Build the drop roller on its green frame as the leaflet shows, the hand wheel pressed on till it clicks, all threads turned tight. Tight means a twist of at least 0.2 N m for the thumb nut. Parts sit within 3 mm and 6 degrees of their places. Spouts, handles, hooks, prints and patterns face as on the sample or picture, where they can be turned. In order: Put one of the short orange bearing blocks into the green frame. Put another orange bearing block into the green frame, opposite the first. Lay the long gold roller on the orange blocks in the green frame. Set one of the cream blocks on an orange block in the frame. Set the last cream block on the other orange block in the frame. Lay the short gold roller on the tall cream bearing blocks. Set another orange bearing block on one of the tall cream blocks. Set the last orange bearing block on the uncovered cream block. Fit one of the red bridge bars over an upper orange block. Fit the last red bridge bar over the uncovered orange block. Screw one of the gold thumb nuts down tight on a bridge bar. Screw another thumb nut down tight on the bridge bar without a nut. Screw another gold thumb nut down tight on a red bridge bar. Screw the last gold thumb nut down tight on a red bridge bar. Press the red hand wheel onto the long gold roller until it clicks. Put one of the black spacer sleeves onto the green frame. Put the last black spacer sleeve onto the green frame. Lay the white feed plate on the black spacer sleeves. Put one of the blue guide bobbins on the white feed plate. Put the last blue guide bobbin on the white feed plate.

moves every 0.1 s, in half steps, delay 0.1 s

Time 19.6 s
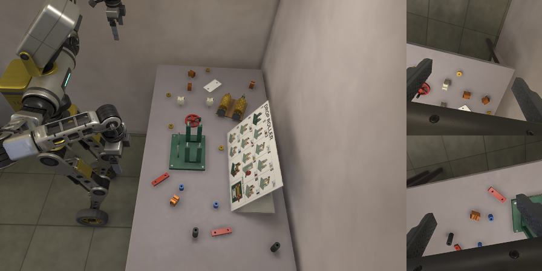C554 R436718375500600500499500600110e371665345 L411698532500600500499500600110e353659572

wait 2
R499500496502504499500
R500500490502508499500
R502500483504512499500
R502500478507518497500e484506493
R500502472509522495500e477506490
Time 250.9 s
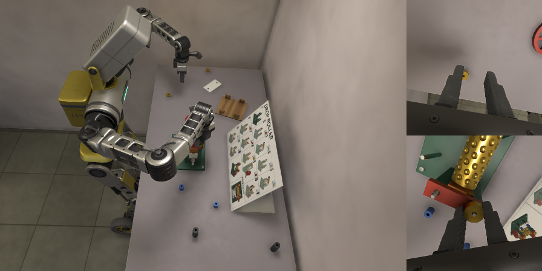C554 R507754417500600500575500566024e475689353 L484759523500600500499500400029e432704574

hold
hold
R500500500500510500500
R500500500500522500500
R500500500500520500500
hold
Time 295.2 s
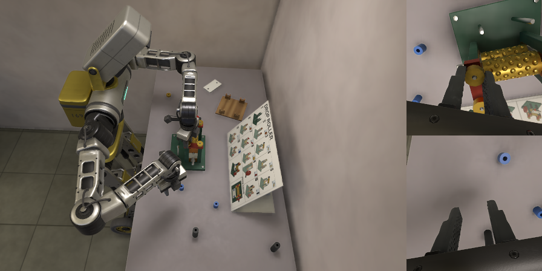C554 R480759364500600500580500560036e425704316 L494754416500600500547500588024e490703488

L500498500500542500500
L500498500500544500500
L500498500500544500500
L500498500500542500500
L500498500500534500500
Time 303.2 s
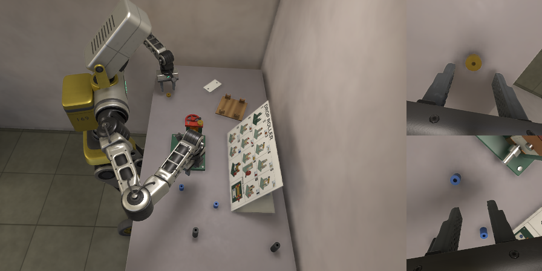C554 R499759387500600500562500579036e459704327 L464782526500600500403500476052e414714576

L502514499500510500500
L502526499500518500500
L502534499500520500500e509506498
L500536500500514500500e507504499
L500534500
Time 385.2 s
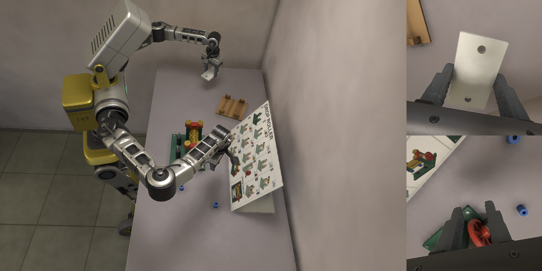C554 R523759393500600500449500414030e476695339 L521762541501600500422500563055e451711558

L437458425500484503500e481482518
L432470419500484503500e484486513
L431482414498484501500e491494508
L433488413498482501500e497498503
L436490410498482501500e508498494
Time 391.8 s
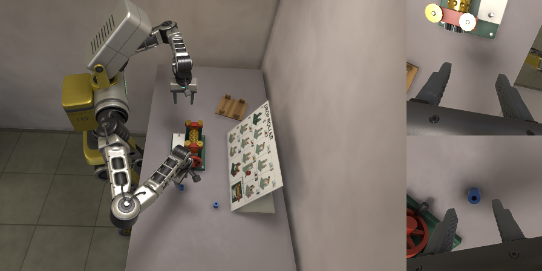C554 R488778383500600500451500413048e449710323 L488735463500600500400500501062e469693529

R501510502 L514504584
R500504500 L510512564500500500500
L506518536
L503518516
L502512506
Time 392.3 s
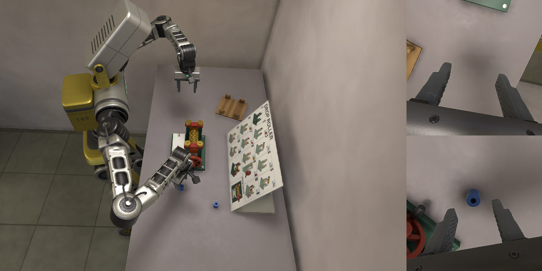C554 R488780383500600500451500413048e449710323 L491738480500600500400500501062e461696545

hold
hold
hold
R501512502
R503526500
R503540500
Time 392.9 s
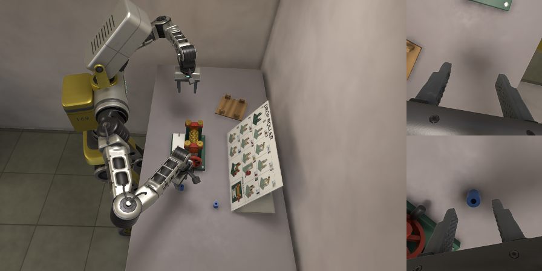C554 R488781383500600500451500413048e450710323 L491739481500600500400500501062e461697545

R500546500
R500538500
R500526500500498500500
R500512500
R500504500
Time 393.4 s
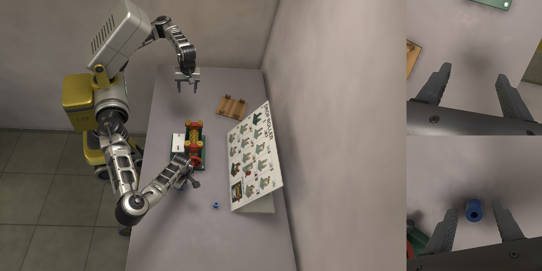C554 R489791383500600500451500413048e454709325 L491739481500600500400500501062e461697545

hold
R500500500500500500460
R500500500500500500460
R500500500500500500460
R500500500500500500479
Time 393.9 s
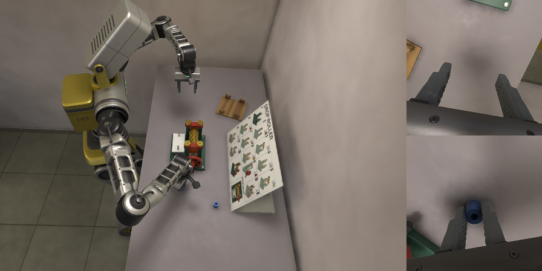C554 R489791383500600500451500413021e454709325 L491739481500600500400500501062e461697545

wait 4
R500488500
R500474500
R498450501
R500428503
R499410506500502500500
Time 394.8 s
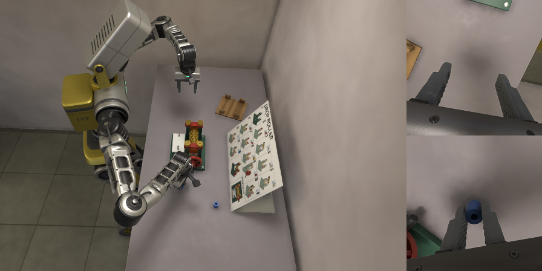C554 R489786383500600500451500413020e452709324 L491739481500600500400500501062e461697545

R499400511
R497396518
R496396527
R494404541
R491414559498502501500
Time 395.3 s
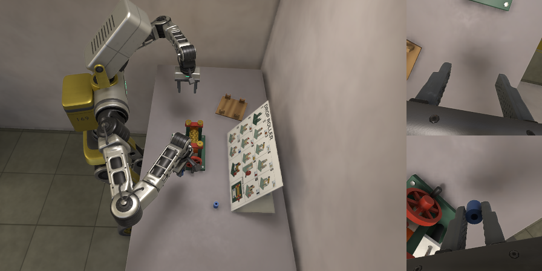C554 R488759387501600500451501413020e452707324 L491739481500600500400500501062e461697545

R489438578
R485466594
R485496602501502502500e589444572
R485520599e583454577
R488542581e568474571
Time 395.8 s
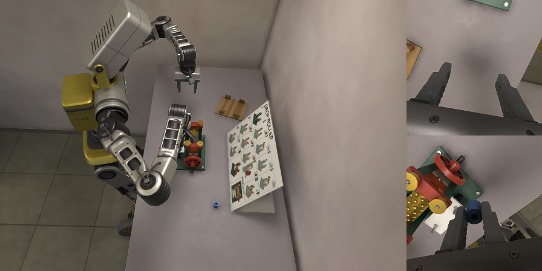C554 R485746408500600499450499414020e473693337 L491739481500600500400500501062e461697545

R492558560
R495560535
R498552517
R501536504
R500524500
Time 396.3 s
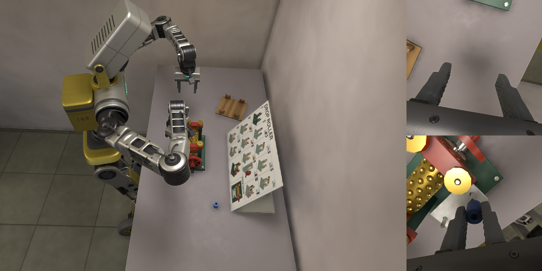C554 R483759422500600500449500414020e486692351 L491739481500600500400500501062e461697545

R500512500
hold
hold
hold
R503504500
R503508500
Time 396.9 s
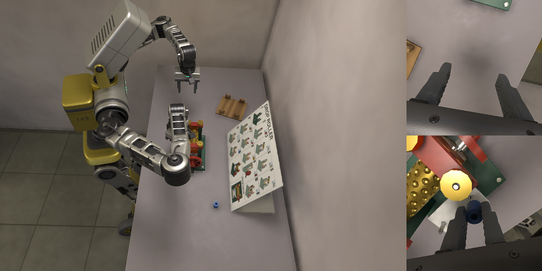C554 R483762422500600500449500414020e486693351 L491739481500600500400500501062e461697545

R501510502
R500510500
R500512500
R500512500
R500510500
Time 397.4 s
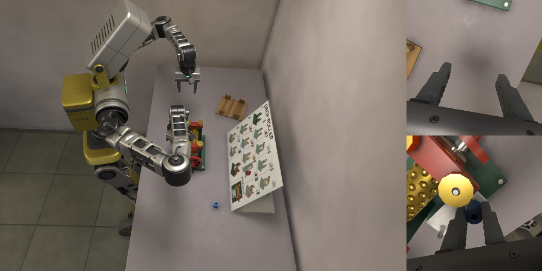C554 R483765422500600500449500414020e487695352 L491739481500600500400500501062e461697545

R500510500
R500510500
R500512500
R500512500
R500510500
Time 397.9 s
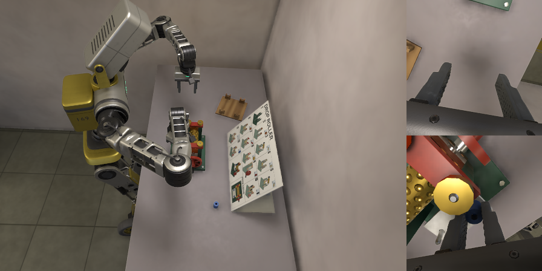C554 R483768422500600500449500414020e488696352 L491739481500600500400500501062e461697545

R500510500
R500510500500500500510
R500506500500500500508
hold
hold
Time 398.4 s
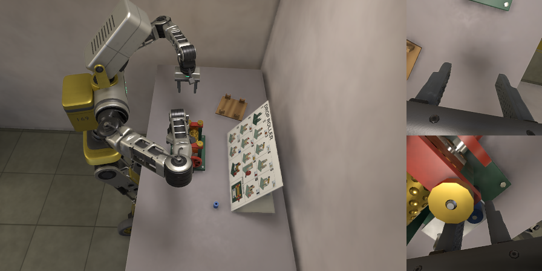C554 R483770422500600500449500414028e488697352 L491739481500600500400500501062e461697545

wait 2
R500488500500500500506 L501490502
R500474500500500500513 L503480507
R500450500 L508474527e487484513
R500426500500500500506 L517474550e473472527
R502406499 L526480571e466478535
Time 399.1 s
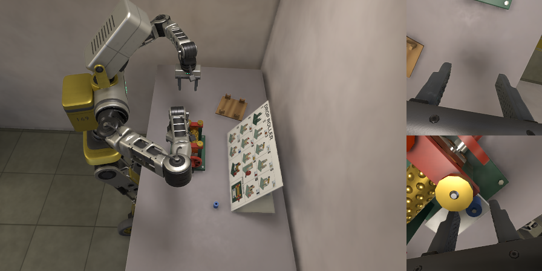C554 R483764422500600500449500414041e487695351 L492735483500600500400500501062e460695546

R505404491 L531490583
R528432462 L531502583
R550468432e448512439 L527512576
R562496414 L522520556
R565508412500498500500 L516524539
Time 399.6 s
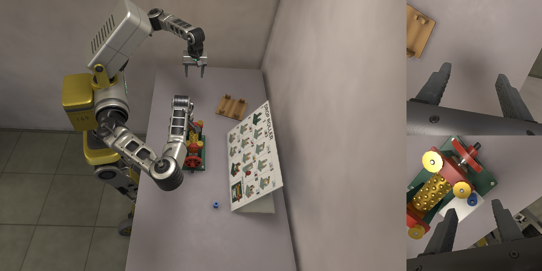C554 R489745414500600500449500414047e478690343 L500734503500600500400500501062e452694555

R566516413 L509524521
R566522413 L505518509
R564526413 L501508502
R562530414
R562534417499498498500
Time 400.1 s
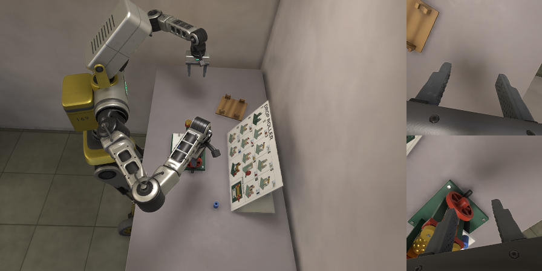C554 R506749391499600501450500413047e466699331 L502739509500600500400500501062e450697557

R561542420
R557552424
R552562430 L500500500
R543572442e507506505
R535578457e509502505
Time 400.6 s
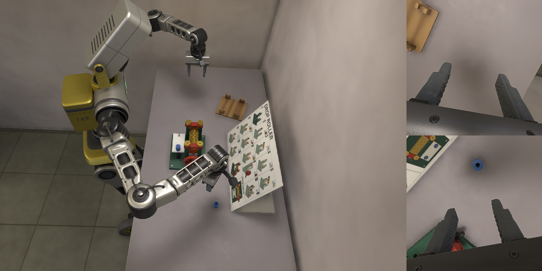C554 R521761370499600500451500413047e462704329 L502739509500600500400500501062e450697557

R523570474
R510560487
R503542495
R502524499
R501510502
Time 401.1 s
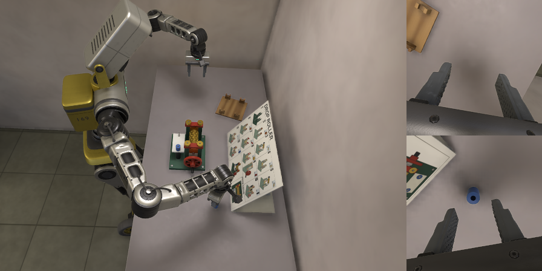C554 R527778363500600500451500413047e465706330 L502739509500600500400500501062e450697558

hold
hold
R500514500
R502528499
R502540499
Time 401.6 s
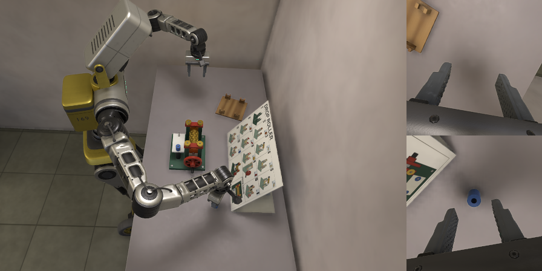C554 R527781363500600500451500413047e465706330 L502739509500600500400500501062e450697557

R500546500
R500538500
R500526500
R500512500
hold
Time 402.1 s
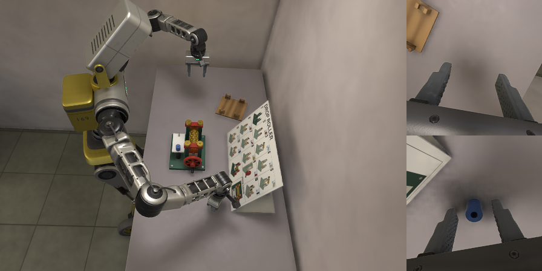C554 R527791363500600500451500413047e468708332 L502739509500600500400500501062e450697557

hold
R500500500500498500460
R500500500500498500460
R500500500500500500468
hold
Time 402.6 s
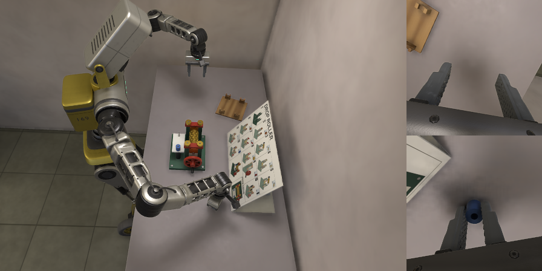C554 R527791363500600500452500412020e468708332 L502739509500600500400500501062e450697557

hold
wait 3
R500488500
R500472500
R500448500
R500426503
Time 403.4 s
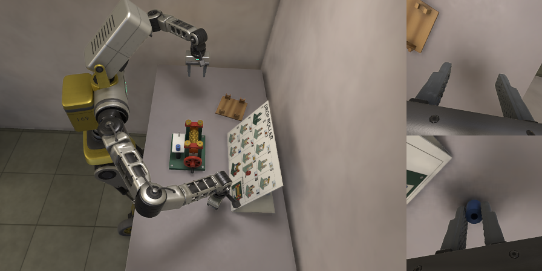C554 R527788363500600500451500413020e467708331 L502739509500600500400500501062e450697557

R498408504
R496398508
R488398520
R479404538e498480501
R468416556e504474505
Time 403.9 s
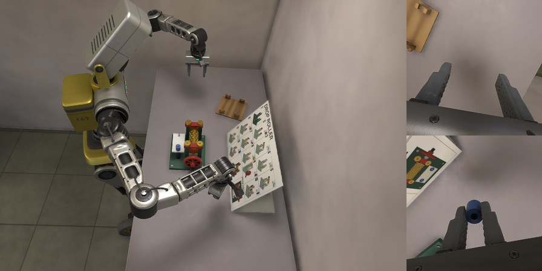C554 R526764365501600500451500413020e463704329 L502739509500600500400500501062e450697557

R461430570
R456446579
R452458584501502502500
R449468590
R449476593
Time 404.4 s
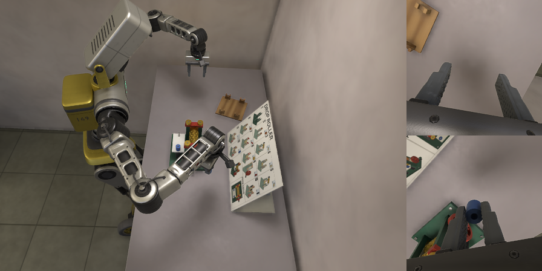C554 R515746384501600500451500413020e466699331 L502739509500600500400500501062e450697557

R447484594
R447490594500502500500e543468540
R447494594e546462551
R448496595e548460559
R448504595
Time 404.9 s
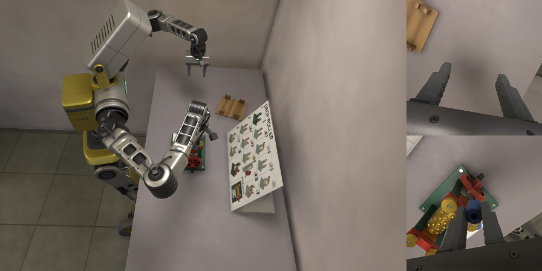C554 R501742409501600499450500414020e477691341 L502739509500600500400500501062e450697557

R447512594
R447526591
R454538586e546488583
R463550568501502502500e537498575
R473560550e531512557
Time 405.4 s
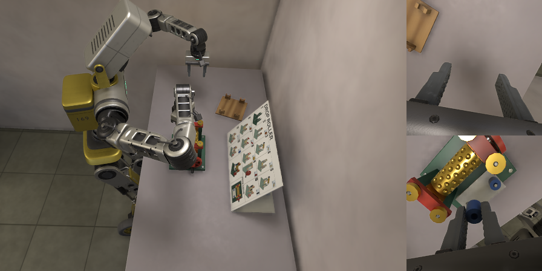C554 R487747434500600499450500414020e490684362 L502739509500600500400500501062e450697557

R486558527e522520537
R494548512e514520517
R498534504e508516507
R500524500e504508502
R500512500e503506503 L500500500
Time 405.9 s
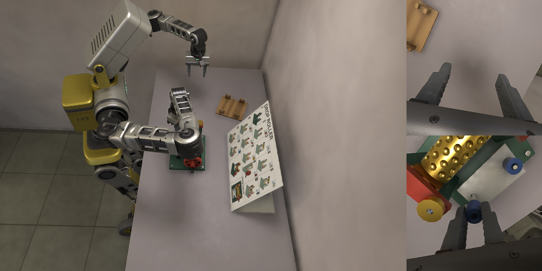C554 R483760441500600500449500414020e496688372 L502739509500600500400500501062e450697557

hold
hold
R502500499
R502504499
R502508499
R500510500
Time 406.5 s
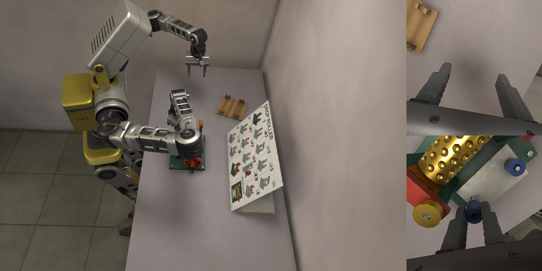C554 R483762441500600500449500414020e496689372 L502739509500600500400500501062e450697557

R500510500
R500510500
R500510500
R500510500
R500510500
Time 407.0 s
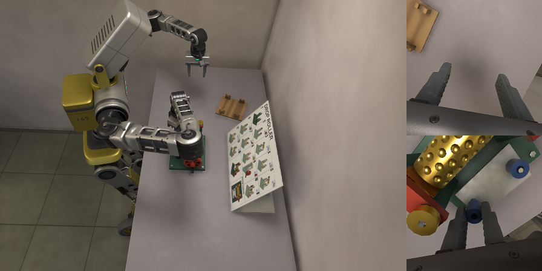C554 R483765441500600500449500414020e497691373 L502739509500600500400500501062e450697557

R500512500
R500512500
R500510500
R500510500
R500510500
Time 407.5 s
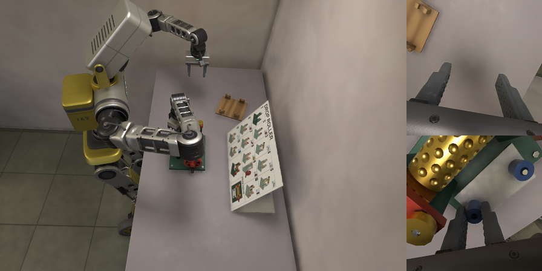C554 R483768441500600500449500414020e497692373 L502739509500600500400500501062e450697557

R500510500500500500510
R500506500502500499508
hold
R500500500500500500500
hold
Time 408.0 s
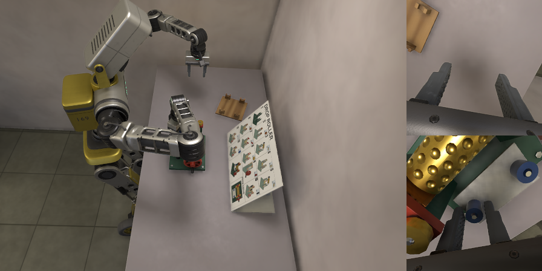C554 R483770441500600500449500414028e498693373 L502739509500600500400500501062e450697557

hold
hold
R500488500
R500474500
R500450500
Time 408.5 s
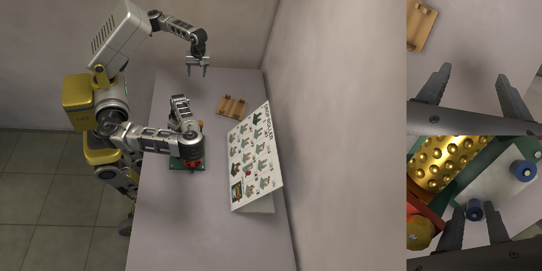C554 R483768441500600500449500414028e497693373 L502739509500600500400500501062e450697557

R500428500e485458491
R500408500e480448488
R500396500500500500540
R500392500500500500540
R500394500500500500540
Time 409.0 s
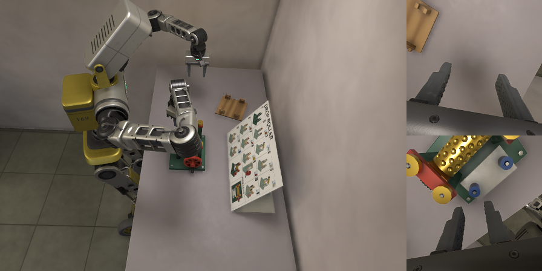C554 R483746441500600500449501414043e493682370 L502739509500600500400500501062e450697557

R500398500498500501540e478456498
R498406501498500501540e479458499
R498422501500500500513e483468501
R500440500e488480502
R500460500e491486502
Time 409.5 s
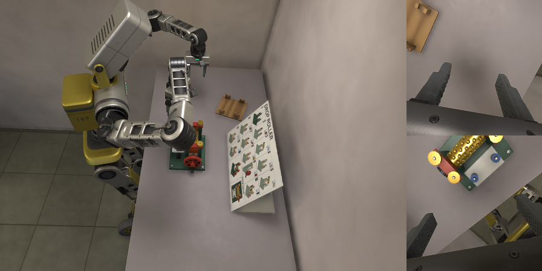C554 R483721441500600500449500414110e488672369 L502739509500600500400500501062e450697557

R500474500
hold
hold
hold
hold
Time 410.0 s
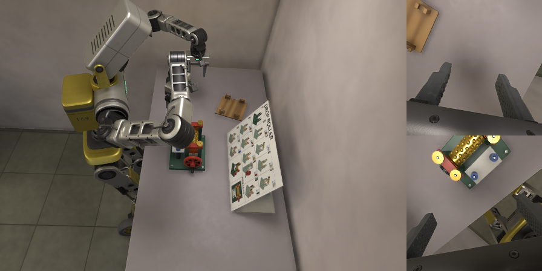C554 R483716441500600500449500414110e486670369 L502739509500600500400500501062e450697557

R500500500
hold
hold
hold
hold
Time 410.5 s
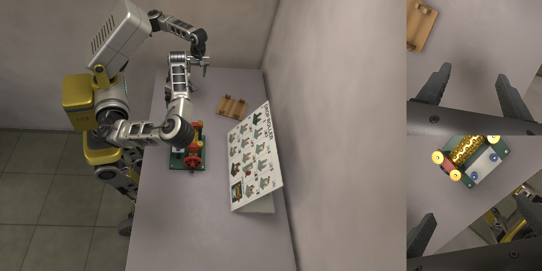C554 R483716441500600500449500414110e486670369 L502739509500600500400500501062e450697557

done
